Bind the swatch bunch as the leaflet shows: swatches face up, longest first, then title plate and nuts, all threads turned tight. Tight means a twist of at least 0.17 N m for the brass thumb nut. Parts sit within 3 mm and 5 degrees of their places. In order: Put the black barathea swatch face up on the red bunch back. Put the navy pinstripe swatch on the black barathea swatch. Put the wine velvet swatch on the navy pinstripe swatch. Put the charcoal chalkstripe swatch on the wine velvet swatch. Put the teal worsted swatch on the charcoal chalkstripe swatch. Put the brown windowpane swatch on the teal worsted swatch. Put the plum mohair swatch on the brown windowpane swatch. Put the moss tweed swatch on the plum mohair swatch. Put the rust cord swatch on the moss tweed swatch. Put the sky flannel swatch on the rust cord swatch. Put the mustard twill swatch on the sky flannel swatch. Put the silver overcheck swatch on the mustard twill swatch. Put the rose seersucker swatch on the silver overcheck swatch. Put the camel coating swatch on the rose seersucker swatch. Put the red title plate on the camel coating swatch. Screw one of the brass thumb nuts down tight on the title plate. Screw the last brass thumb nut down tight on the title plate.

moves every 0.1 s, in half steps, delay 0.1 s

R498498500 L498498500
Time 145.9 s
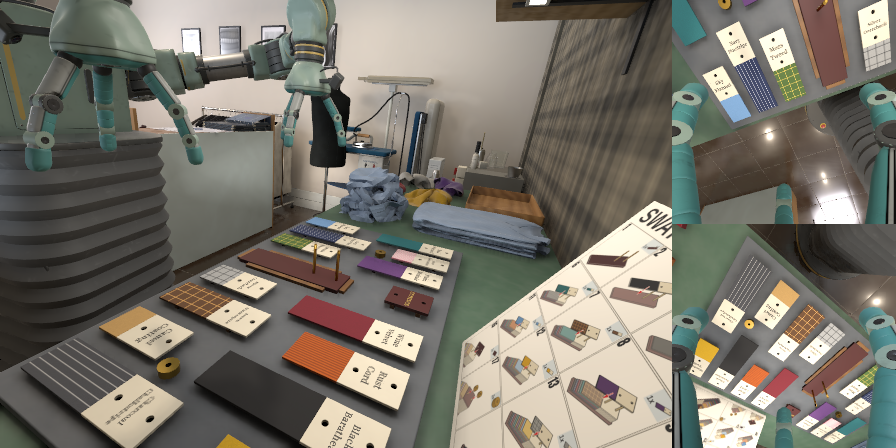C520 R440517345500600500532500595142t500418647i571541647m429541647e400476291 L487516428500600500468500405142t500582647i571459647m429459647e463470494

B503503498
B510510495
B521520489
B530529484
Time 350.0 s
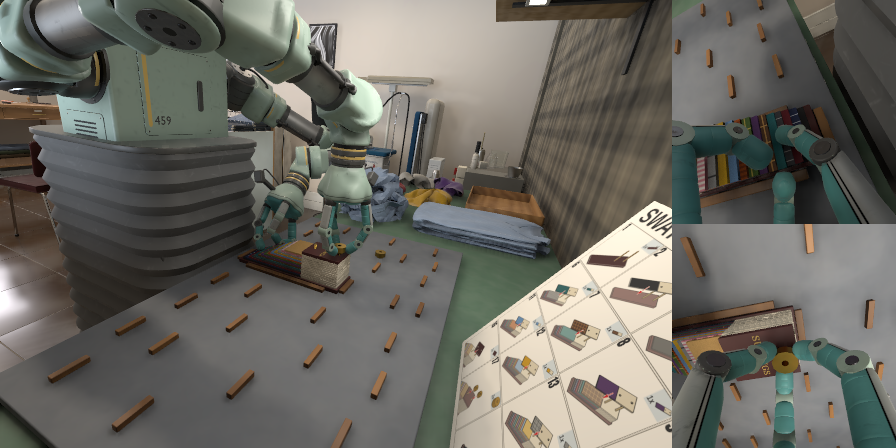C520 R509559385500600500517500401020t500484646i516509646m483510646e463477337 L469571405467566432407491536010t500500647i516490609m484491608e508531512

R502500496500642500500
R502500496500642500500
R502502496500644500500 Lt500507504
R500502496500644498500
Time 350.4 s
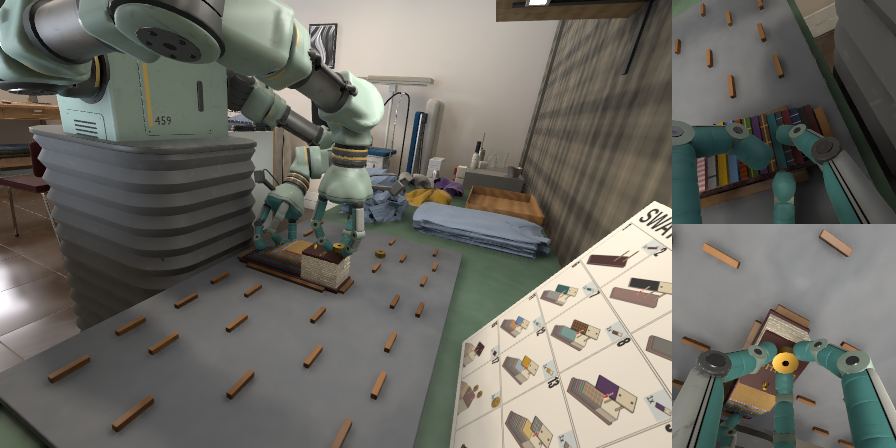C520 R510559385499600500435500424020t500484646i516509646m483510647e463480336 L469571405467566432407491536009t500500646i516490609m484491608e508531512

R500502496500644498500
R500502496500644500500 Lt500506504
R498500496500644500500
R498500496500644500500
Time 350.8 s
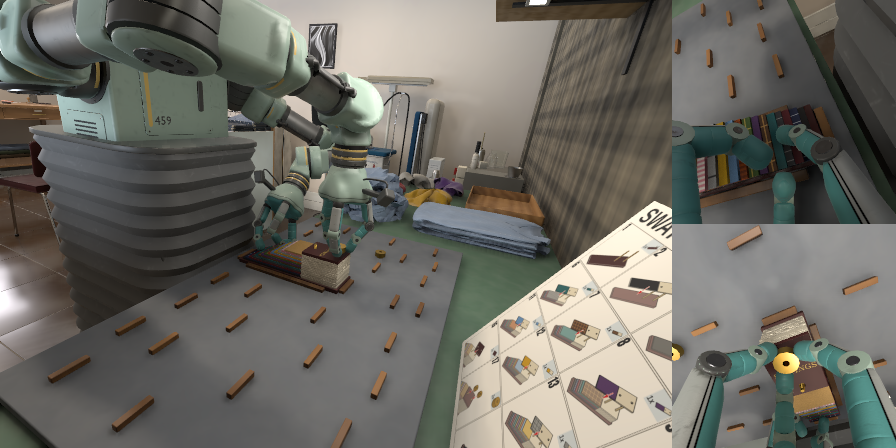C520 R510559384500600501400500503020t500484646i516510646m484510646e462484334 L469571405467566432407491536009t500500646i516490609m484491608e508531512

R498502496500642500500t500505498m509493496
R498502496500642500500
R496502496500644500500
R496500498500644500500
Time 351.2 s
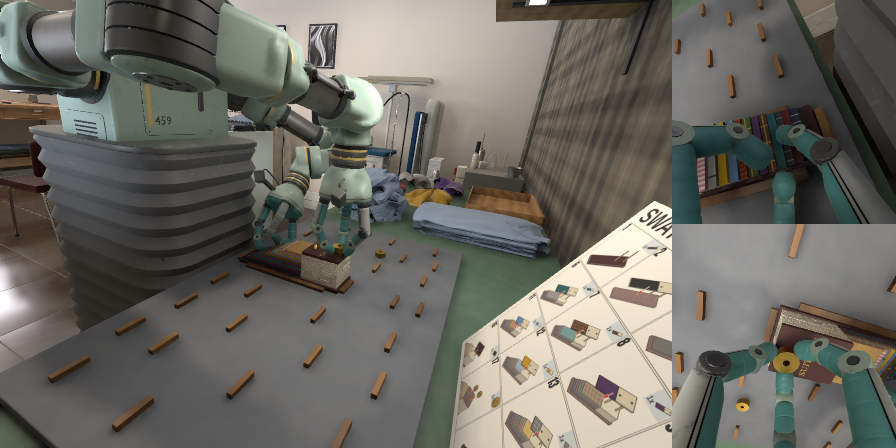C520 R510559384500600500439500579020t500484646i517510646m484510646e462488333 L469571405467566432407491536009t500500647i516490609m484491608e508531512

R496502498500644500500
R496502498500644500500
R496502498500644500500
R496500500500644500500m508495496
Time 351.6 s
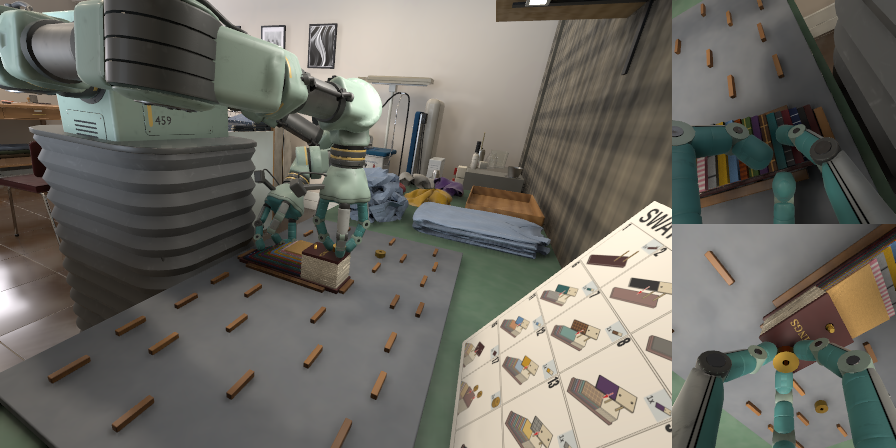C520 R509559384501600500523500597020t500484646i517509646m484509646e461494332 L469571405467566432407491536009t500500647i516490609m484491608e508531512

R496502500500642500500
R498502500500616500500 Lt500506503
R498502500500570500500
hold
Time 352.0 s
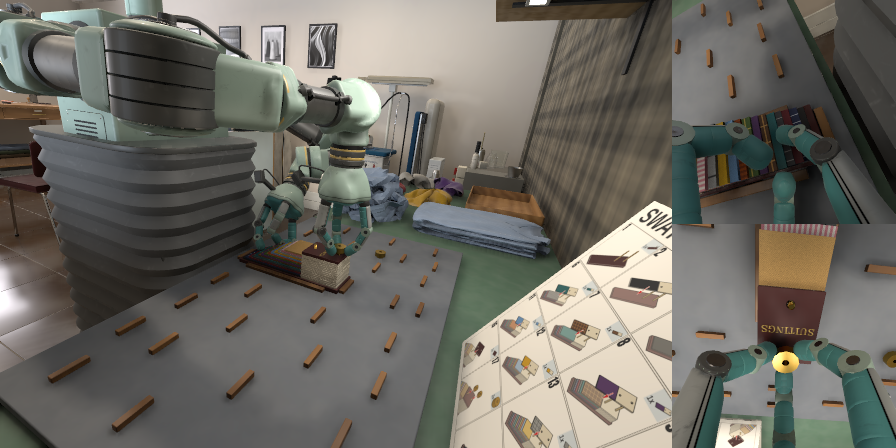C520 R509559384500600499586500551020t500483647i517509646m484509646e461499333 L469571405467566432407491536009t500500646i516490609m484491608e508531512

hold
hold
R498502500500498500500t500505498i493497497m506497497
R498500500500494500500t500502499i498499499m502499499
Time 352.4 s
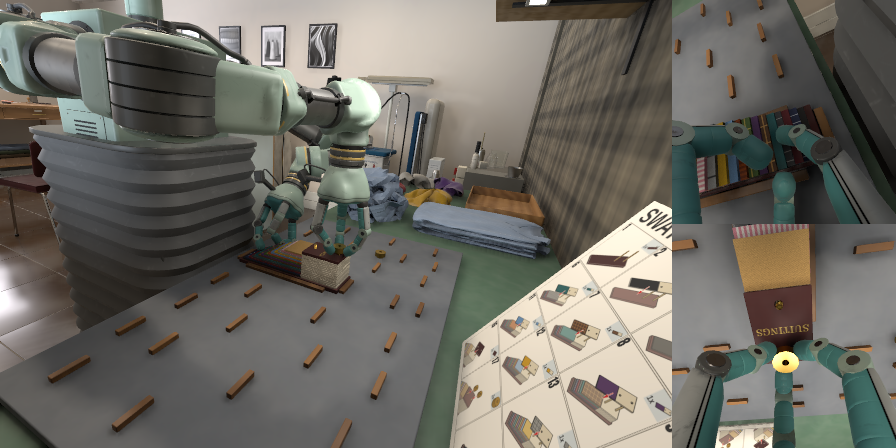C520 R509559384500600499589500546020t500483647i517509646m484509646e461499333 L469571405467566432407491536009t500500646i516490609m484491608e508531512

R498500498500484500500t500499500i501500500m499500500
R500500498502470500500t500498500i502501500m498501500
R500500498502434500500t500497500i503502500m498502500
R500500500500398500500t500496500i504502500m497502500 Lt500505503
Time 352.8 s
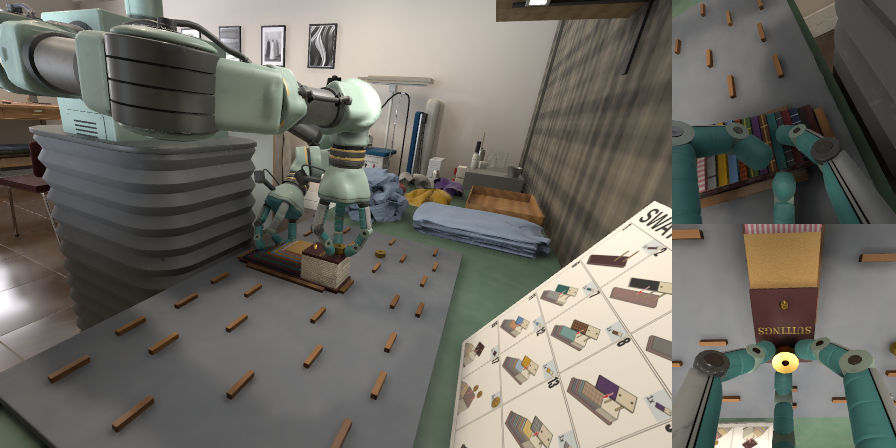C520 R509560384500600500578500562025t500481647i518510646m482510646e461498332 L469571405467566432407491536009t500500646i516490609m484491608e508531512

R498498500500374500500i502501500
R498496500500368500500t500496500
R498496498500366500500
R500496498500366500500
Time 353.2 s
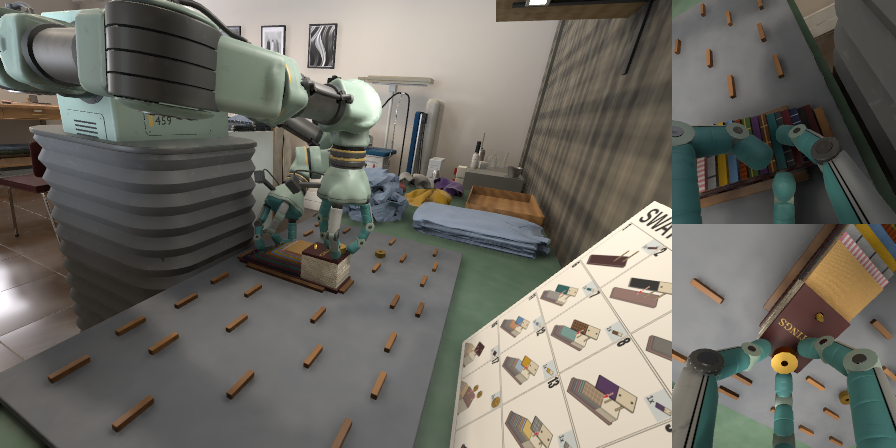C520 R509559384500600500510500600031t500476647i521512646m480511647e462492333 L469571405467566432407491536009t500500646i516490609m484491608e508531512

R500498500500364500500
R498498500500364500500
R498498500500364500500
R498496500500366500500 Lt500504503
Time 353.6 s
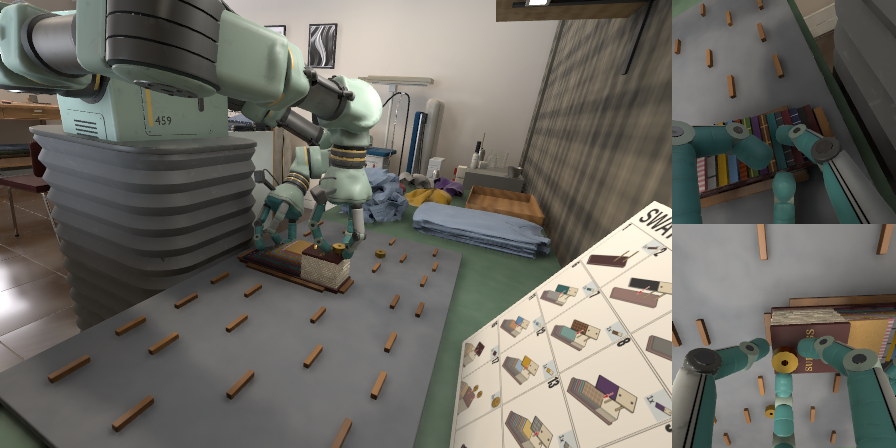C520 R509559384500600500431500573032t500476647i521512646m480512647e462487333 L469571405467566432407491536009t500500646i516490609m484491608e508531512

R500496498500366500500
R500498498500366500500
R500498498500364500500
R498500498500364500500
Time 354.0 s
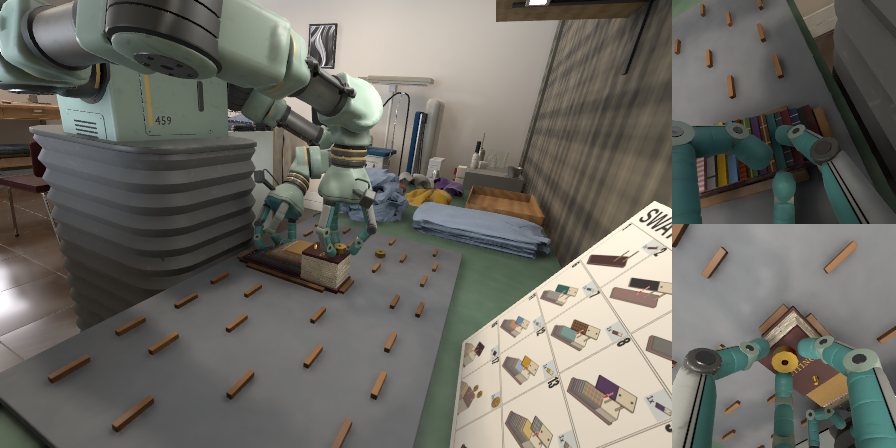C520 R509559384500600500400500497032t500476647i521512646m480512647e463482335 L469571405467566432407491537010t500499646i516490609m484491608e508531512

R498498498500364500500
R498498498500364500500
R498498500500364500500
R498498500502366500500
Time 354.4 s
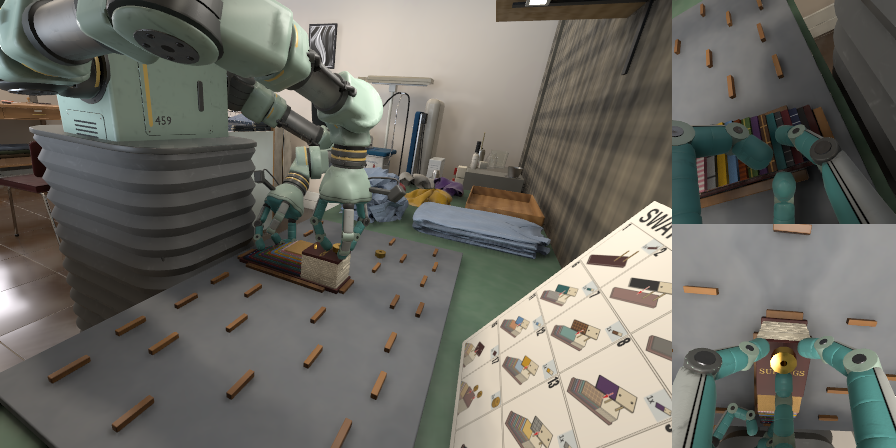C520 R509559384500600500436500423032t500476647i521512646m480512647e463479336 L469571405467566432407491537010t500499646i516490609m484491608e508531512

R498498500500366500500
R498498498500366500500
R500498498500364500500 Lt500505504
R498498498500364502500
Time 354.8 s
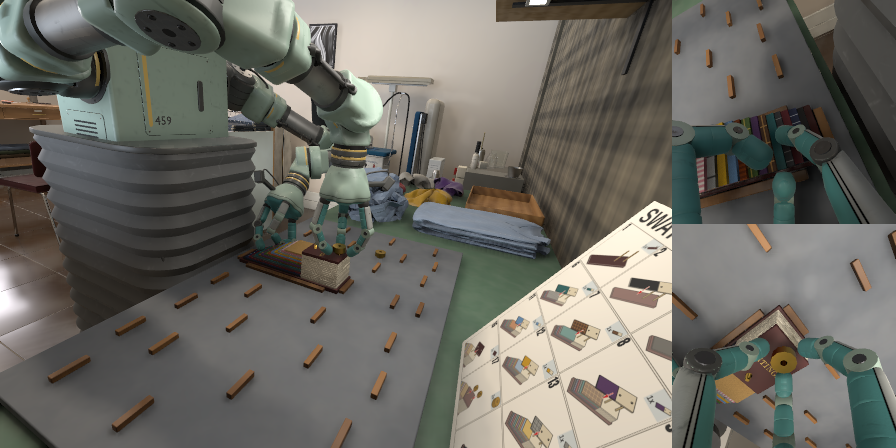C520 R509559384500600500515500401032t500476647i521512646m480512647e463476337 L469571405467566432407491537010t500499646i516490609m484491608e508531512

R498498498500364500500
R498498498500364500500 Lt500506503
R498498498500364500500 Lt500507503
R498498500500366500500
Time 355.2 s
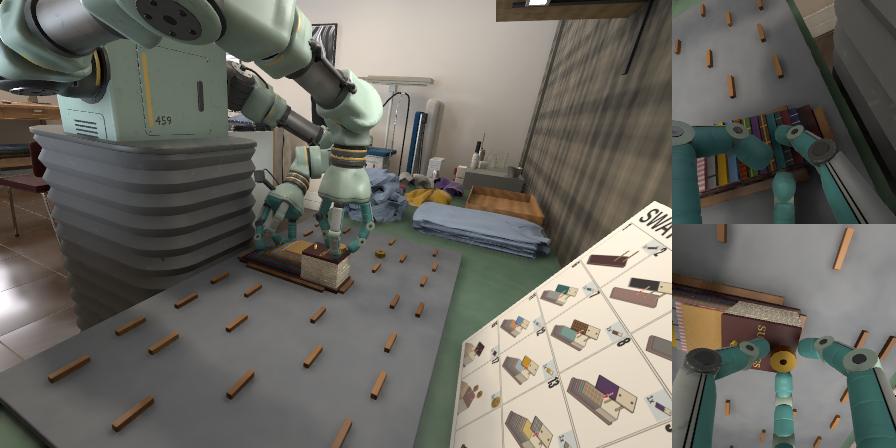C520 R509559384500600499584500446032t500476647i521512646m480512647e463473338 L469571405467566432407491536010t500499647i516490609m484491608e508531512

R498500500500366500500
R498498500500372500500
R500498498500410500500
hold
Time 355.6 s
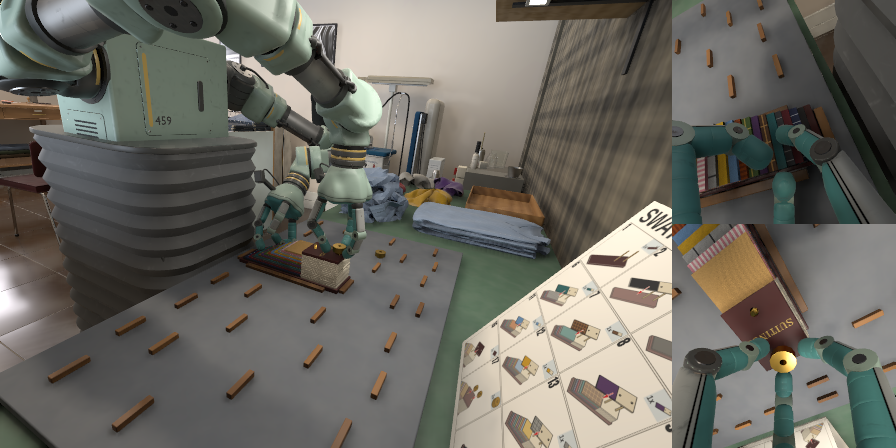C520 R509559384500600499598500519032t500476647i521512646m480512647e463472339 L469571405467566432407491536009t500500647i516490609m484491608e508531512

hold
hold
hold
R498498500500502500500t500505500i496498500m504498500
R498498500500506500500 Lt500506503
